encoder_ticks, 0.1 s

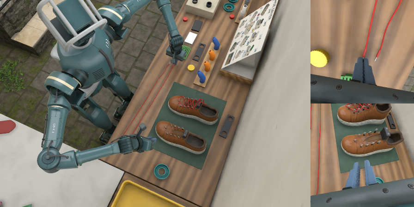R joints 96 68 -104 112 -76 44 -59, 477 -206 170, 31 55 -78, 93 -1 36, 13. L joints 94 73 -122 114 -101 64 -49, 364 351 22, 0 0 -100, -100 5 0, 2. Torso joints 400. Base. Camera 676 -530 1392, -20 38 -90, 90 43 -2
3138,2822,864,3319,1182,2553,1372,13,3113,2881,663,3348,893,2777,1486,2,400,0,0,2048

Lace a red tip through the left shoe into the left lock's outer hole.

3138,2822,864,3319,1182,2553,1372,13,3152,2880,696,3391,920,2846,1515,0,400,0,0,2048
